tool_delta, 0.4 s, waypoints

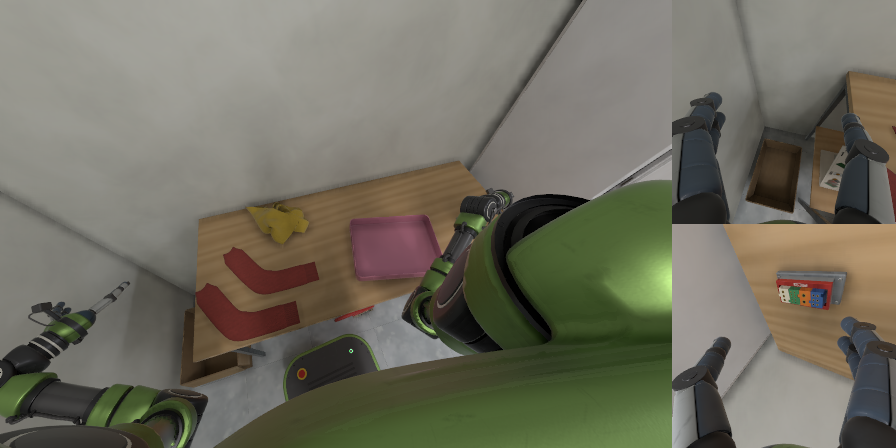R 575 668 529, 40 77 50, -84 53 -13, 121, tips 0 -70 145, 12 69 147, -12 68 147. L -690 649 177, -39 51 76, 89 2 45, 126, tips 0 75 145, 12 -74 147, -12 -74 147. Base. Camera 821, 0 84 55, 100 0 0

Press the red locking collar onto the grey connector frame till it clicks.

done
